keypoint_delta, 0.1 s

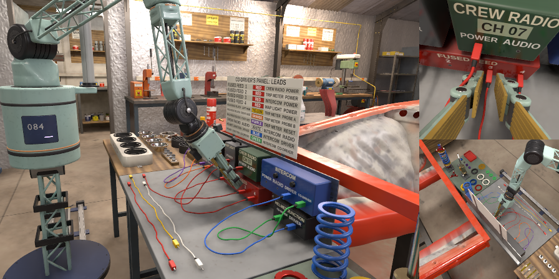R 97 393 1024, 56 79 25, 42 -1 -91, 22. Camera 483, 0 23 97, 100 -1 0

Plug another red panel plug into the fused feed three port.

R474462484494500507498500509
